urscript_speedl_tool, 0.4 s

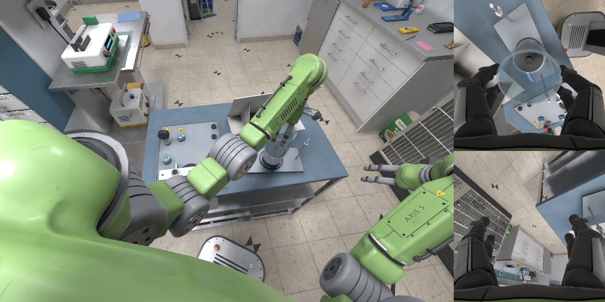R 508 492 204, 31 90 31, -89 15 44, 126, tips 18 -74 147, 18 74 147, -18 74 147, -18 -74 147. L 220 533 432, -1 100 0, -48 -1 -88, 91, tips 19 54 147, 18 -53 147, -18 -53 148, -18 53 147. Base. Head 24 57. Camera 773, 0 84 54, 100 0 0

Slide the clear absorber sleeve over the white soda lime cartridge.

speedl(in_tool([0.000, 0.000, 0.000, 0.00, 0.00, 0.00]), a=5) # right
rq_move(0) # right
set_thumb([0.000, 0.000, 0.000]) # right
set_index([0.000, 0.000, 0.000]) # right
set_middle([0.000, 0.000, 0.000]) # right
set_ring([0.000, 0.000, 0.000]) # right
speedl(in_tool([-0.001, 0.000, 0.107, -0.01, 0.00, 0.00]), a=5) # left
rq_move(101) # left
set_thumb([0.000, 0.000, 0.000]) # left
set_index([0.000, 0.000, 0.000]) # left
set_middle([0.000, 0.000, 0.000]) # left
set_ring([0.000, 0.000, 0.000]) # left
set_base([0.000, 0.000, 0.000])
set_head([0.00, 0.00])
